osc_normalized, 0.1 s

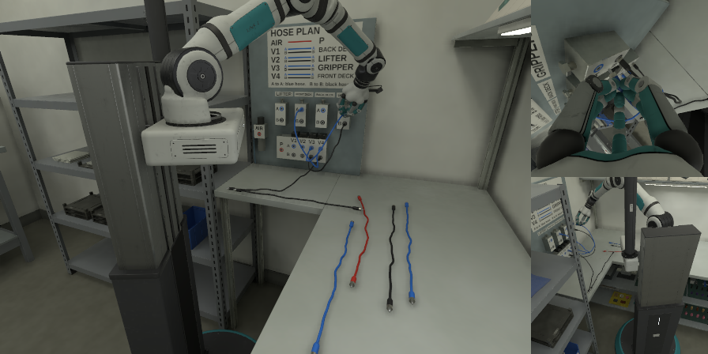R 577 524 321, -16 58 -80, -70 -63 -32, 11, tips 0 -13 147, 13 -4 147, 8 11 147, -8 10 147, -12 -4 146. Base. Camera 224 -713 530, 1 93 -37, 100 -2 -2

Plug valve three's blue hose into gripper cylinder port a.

[0.000, 0.000, 0.000, 0.000, 0.000, 0.000, 1.00, 0.000, 0.000, 0.000, 0.000, 0.000, 0.000, 0.000, 0.000, 0.000, 0.000, 0.000, 0.000, 0.000, 0.000, 0.000, 0.000, 0.000, 0.000]
